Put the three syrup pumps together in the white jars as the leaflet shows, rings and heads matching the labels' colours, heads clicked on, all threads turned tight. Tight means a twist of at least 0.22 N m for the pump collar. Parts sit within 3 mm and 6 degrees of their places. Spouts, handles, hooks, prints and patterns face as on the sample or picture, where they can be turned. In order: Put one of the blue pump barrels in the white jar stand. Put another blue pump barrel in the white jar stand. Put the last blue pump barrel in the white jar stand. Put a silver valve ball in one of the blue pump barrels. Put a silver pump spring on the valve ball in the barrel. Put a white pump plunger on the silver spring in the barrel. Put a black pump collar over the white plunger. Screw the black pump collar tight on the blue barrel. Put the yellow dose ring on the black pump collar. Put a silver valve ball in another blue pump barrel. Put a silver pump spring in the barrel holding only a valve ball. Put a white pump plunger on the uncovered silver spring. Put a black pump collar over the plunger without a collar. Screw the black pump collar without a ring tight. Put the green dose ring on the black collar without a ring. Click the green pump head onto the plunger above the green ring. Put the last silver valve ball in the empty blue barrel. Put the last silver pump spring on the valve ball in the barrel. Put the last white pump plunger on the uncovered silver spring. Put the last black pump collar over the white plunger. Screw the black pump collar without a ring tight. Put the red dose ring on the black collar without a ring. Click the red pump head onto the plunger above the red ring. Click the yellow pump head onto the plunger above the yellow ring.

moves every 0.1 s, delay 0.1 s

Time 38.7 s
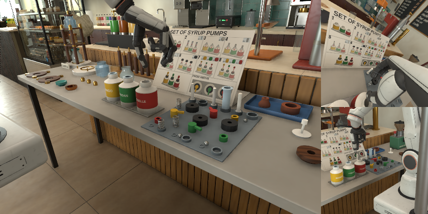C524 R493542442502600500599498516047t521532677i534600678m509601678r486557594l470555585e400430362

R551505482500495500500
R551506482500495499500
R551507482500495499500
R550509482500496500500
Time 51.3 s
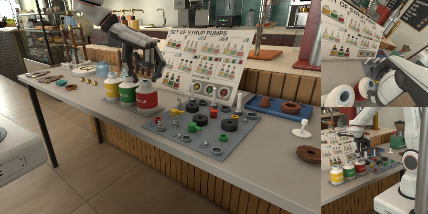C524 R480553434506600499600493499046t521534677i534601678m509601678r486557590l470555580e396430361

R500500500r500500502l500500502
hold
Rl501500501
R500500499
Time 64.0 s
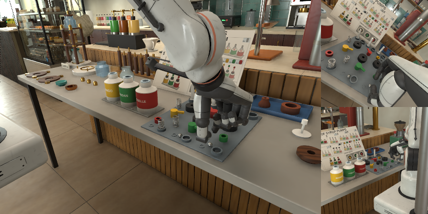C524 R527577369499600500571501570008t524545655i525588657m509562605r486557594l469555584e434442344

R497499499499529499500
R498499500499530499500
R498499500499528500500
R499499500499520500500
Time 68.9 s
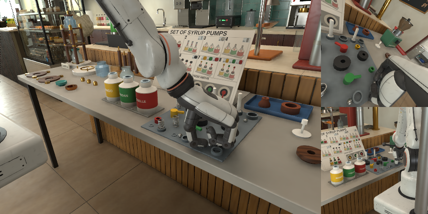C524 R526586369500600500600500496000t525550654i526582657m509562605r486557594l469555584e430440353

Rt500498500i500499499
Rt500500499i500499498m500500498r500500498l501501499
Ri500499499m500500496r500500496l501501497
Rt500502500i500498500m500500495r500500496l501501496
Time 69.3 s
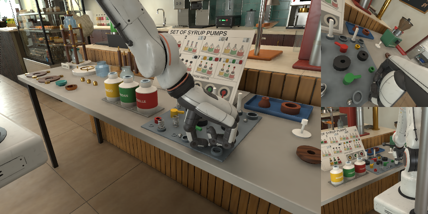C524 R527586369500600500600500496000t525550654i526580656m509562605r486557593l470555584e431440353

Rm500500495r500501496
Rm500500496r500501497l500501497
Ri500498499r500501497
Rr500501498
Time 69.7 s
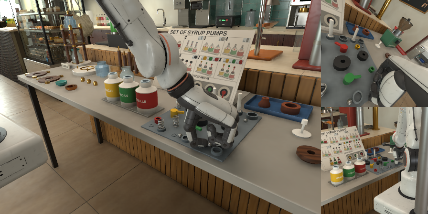C524 R526586369500600500600500496000t524550654i526580657m509562598r486558588l470557579e431440353

hold
hold
R499496500
R499493500
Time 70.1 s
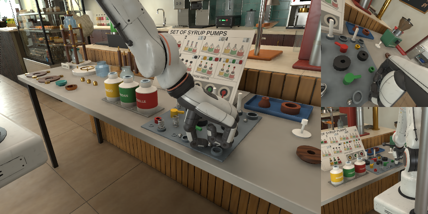C524 R526586369500600500600500496000t524550654i526580656m509562598r486558586l470557578e430440353

R500489500
R499486501t500502500
R496482505
R492479509t500502499
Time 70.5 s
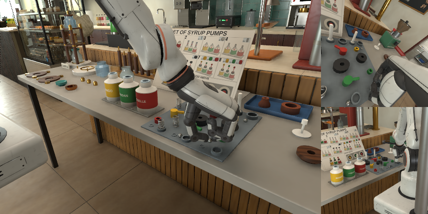C524 R526581369500600500600500496000t524551654i526579656m509562597r486558586l470557578e427438353

R487475516i500498500
R479473525
R472474533
R469476537
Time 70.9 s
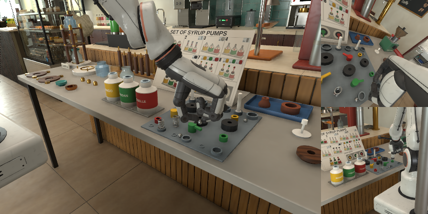C524 R519569378501600500600500496000t524551654i526579657m509562597r486558586l470557578e416434353

R469480539
R468483541
R467485541500499501500
R467486541
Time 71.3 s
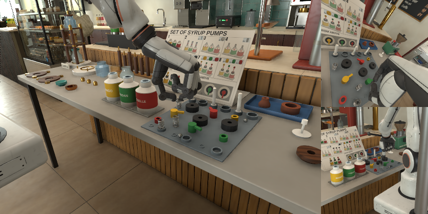C524 R507561392501600500600499496000t524551654i526579657m509562597r486558586l470557578e403430354

R467487542
R467489542
R467490542501499502500
R467491541
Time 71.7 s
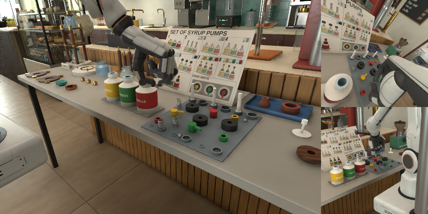C524 R490554412501600500600499496000t524551654i526579657m509562597r486558586l470557578e395429353

R467491543500499501500
R467492543500499501500
R467493543
R467495542501499501500
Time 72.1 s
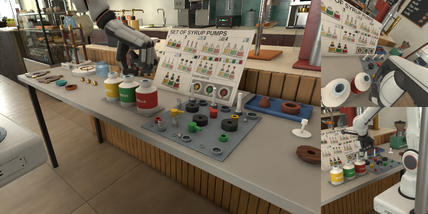C524 R475551429501600499600499498000t524551654i526579657m509562597r486558586l470557578e393429355

R468496542
R467497543501499501500
R467500544
R468502543
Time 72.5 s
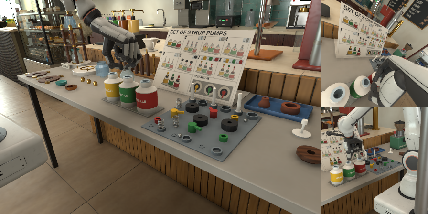C524 R460549447501600500600499499000t524551654i526579657m509562597r486558586l470557578e393429361

R470505539
R474508534
R481511526
R490512514
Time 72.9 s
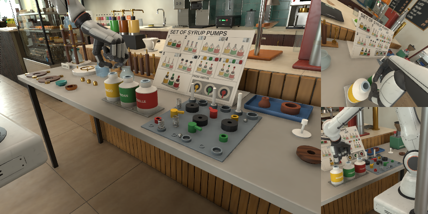C524 R447552463501600499600499499000t524551654i526579657m509562597r486558586l470557578e393432373

R496510505
R499504501
hold
hold
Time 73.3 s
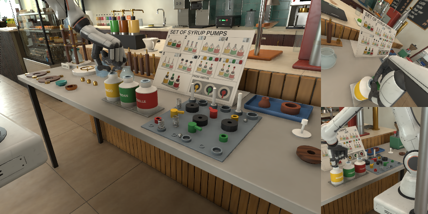C524 R445556466500600500600500499000t524551654i526579657m509562597r486558586l470557578e393434377

hold
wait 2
R501499498
R501499497
R501499498
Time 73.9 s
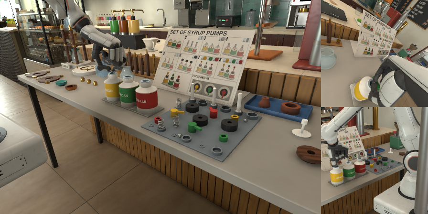C524 R445556466500600500600500499000t524551654i526579657m509562597r486558586l470557578e393434377

hold
hold
R500502499
R500504499
R500503499t500501500i500499500
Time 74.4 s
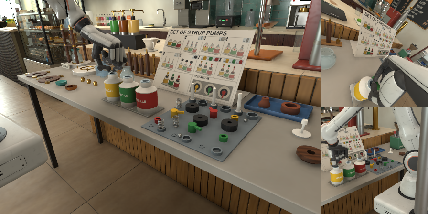C524 R445556466500600500600500499000t524551654i526579657m509562597r486558586l470557578e393434377

Rt500499500i500501500
Rt500498500i500502500
Rt500496500i499505500m500500501r500500501l500500501
Rt500493500i499508500m500500503r500500503l500500502
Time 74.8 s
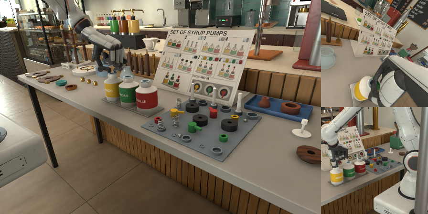C524 R445557466500600500600500499000t524551654i526580657m509562597r486558586l470557578e393434378

Rt500496500m500499505r500498504l501498504
Rm500499505r500498504l501498504
Rm500500503r500500503l501499503
Rm500501503r500500503l500500502
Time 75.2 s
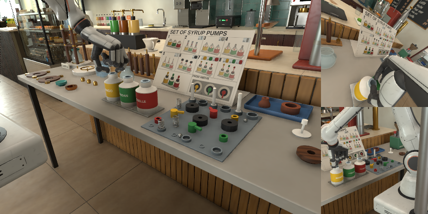C524 R445557466500600500600500499007t524545654i525587657m509561601r486557590l470556581e393434378

R500498499
R500491499r500500501l500500501
R500483499
R500480499
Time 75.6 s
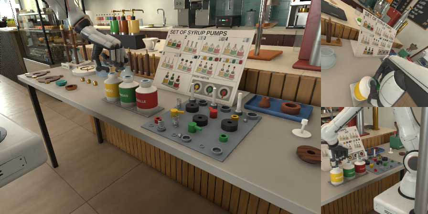C524 R445556466500600500600500499008t524545654i525588657m509562605r486557593l470555584e393434377

R500482499
R500489499
R500496499500500501500
hold
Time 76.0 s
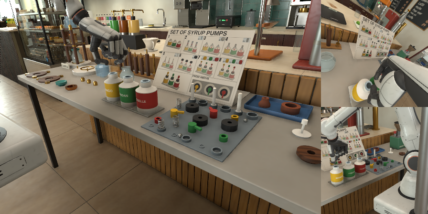C524 R445549466500600500600500499008t524545654i525588657m509562605r486557593l470555584e392432373

hold
hold
Rt500496506i499507507m499500506
Rt500480518i499524519m498507532
Rt501463522i502544520m496540561
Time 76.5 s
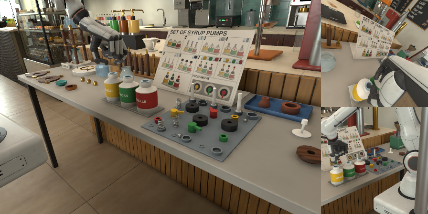C524 R445549466500600500600500499010t524544656i525590659m509561607r486557593l470555584e392432373

Rt500450513i504545510m497572561
Rt497460502i508531500m501570534
Ri507514498m504547508
Ri505506499m503521500
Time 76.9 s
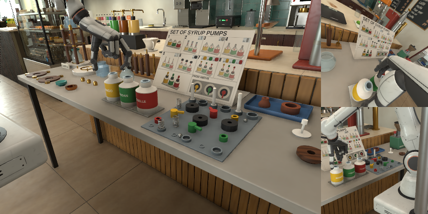C524 R445549466500600500600500499122t524492677i529643678m506628678r486557593l470555584e392432373

hold
hold
hold
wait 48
R503495495501497499500t500509502i500497501m500496500
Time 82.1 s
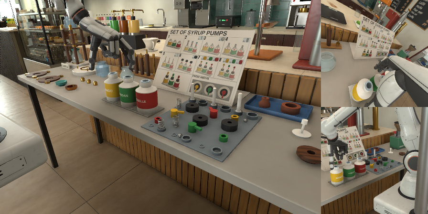C524 R445549466500600500600500499136t521484675i533649677m509649678r486557593l470555584e392432373

R507490490503494497500t500515502i500491501m500491500
R514487481504492496500t500516501i500489501m500488500
R520486474504489494500t500511500i500489500m500488500
R526488467504487493500t500510499i500490499m500488500
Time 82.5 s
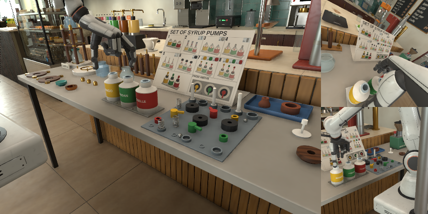C524 R448545462503600504600497507119t522499677i533639679m509640678r486557593l470555584e391430366

R528491464504486493500t500512500i500490500m500488500
R529494462503487493500t500514500i500489500m500488500
R529496462501488493500t500512500i500488500m500488500
R529499462500488494500t500510500i500489500m500488500
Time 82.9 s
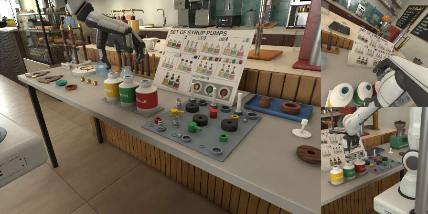C524 R460542451510599510596488525094t522511677i533627678m509626678r486557593l470555584e387428349

R529500463499489494500t500509500i500489500m500488500
R530502462498490495500t500508500i500488500m500488500
R530503463498490496500t500508500i500488500m500488500
R530505463497490497500t500509500i500488500m500488500
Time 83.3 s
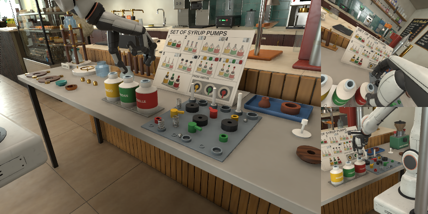C524 R475542433516598512588480544062t522526677i533610678m509608678r486557593l470555584e382428341

R530506463495491497500t500509500i500488500m500488500
R530509464495490499500t500509500i500488500m500489500
R530511465495489501500t500509500i500494500m500495500
R530514467494489502500t500503500i500496500m500497500
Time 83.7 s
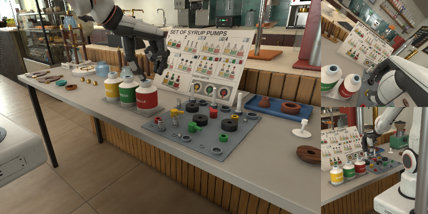C524 R489546418517598509579481559035t522536677i533594678m509593678r486557593l470555584e384428344

R528518469494488503500t500504500
R525523473495487505500t500502499i500497499m500498499r500500499l501500499
R520525478496487506500t500502500i500499500m501500500r499500500l501500500
R515526483496487506500
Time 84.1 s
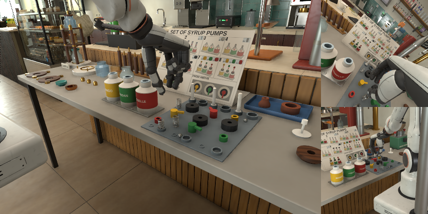C524 R501554405510599504566490574026t522542677i533590678m509590678r486557593l470555584e399429350

R511524489497488506500r500500501l500500501
R506518494498491504500
R502512497499494502500m499500500
R500505499500497501500
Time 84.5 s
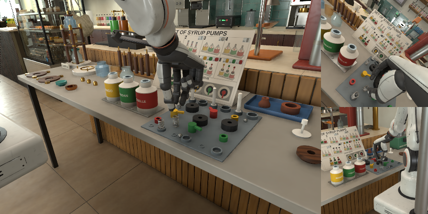C524 R506564399501600500552499585025t522543677i533590678m510590678r486557594l470555585e415433352

R500501500
hold
hold
hold
hold
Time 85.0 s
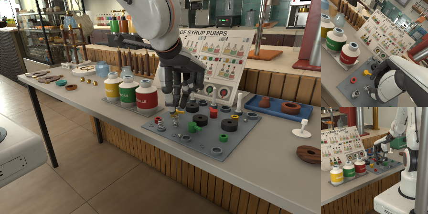C524 R506566399500600500550500587025t522543677i533590678m509590678r486557594l470555585e418434352

R499499501
hold
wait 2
R499505500
R499511500
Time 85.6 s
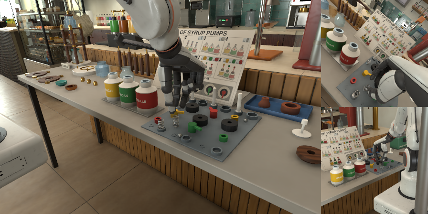C524 R506566399500600500550500587025t522543677i533590678m509590678r486557594l470555585e418434352

R498516500500501500500
R499517500
R499515500
R499511500
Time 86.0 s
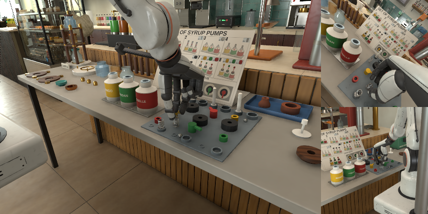C524 R506571400500600500551500586025t522543677i533590678m509590678r486557594l470555585e422436353

R499506500
hold
hold
Rt500503500i500496500m500497500
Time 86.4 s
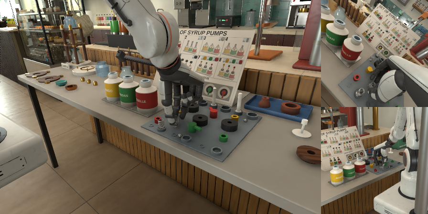C524 R506576400500600500551500586025t522543677i533590678m509590678r486557594l470555585e424437353

Rt500505500i500494500m500495500
Rt499505500i500494500
Rt499505500i500494500m500495500
Rt500505500i500494500m500495500
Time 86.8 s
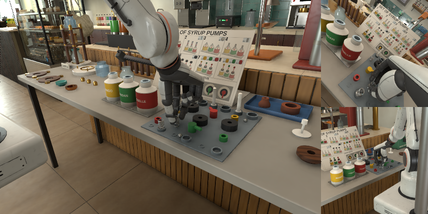C524 R506576400500600500551500586015t521548677i533583678m509585678r486557594l470555585e424437353

Rt500505500i500493500m500495500
Rt500503499i500498499m500499499
Rt501506497i499498498m500498498r500501498l500501498
Rt501510497i499497498m500497498r500500496l501500496
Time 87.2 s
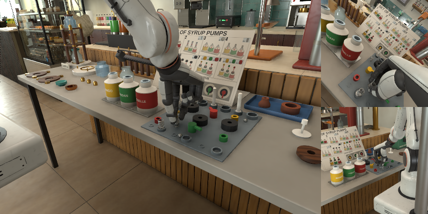C524 R506575400500600500551500586010t521549677i534579679m509583678r486557594l470555585e424436353

Rt501510497i499495498m500496498r500500496l501501496
R499497500r500500496l501501496
R499489500m500495498r500500496l501501496
R498479501r500500496
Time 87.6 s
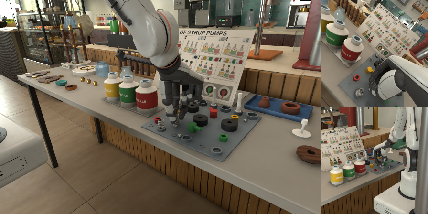C524 R505575400500600500551500586008t522551676i534579678m509583678r486557589l470557580e423436353

R494467506500501500500r500501496l500501497
R489458512500503500500r500501496l500501497
R483457519500506500500
R478460525500508500500t500508497r499501496l500501497
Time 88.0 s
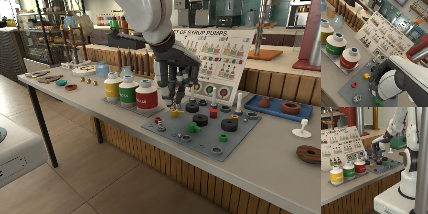C524 R502560403500600500554499584008t522551676i534579678m509583678r486558583l470558575e413432352

R476468528500510501500
R477475528500510501500
R478480526500509501500r500502499l500501499
R480484523500509500500
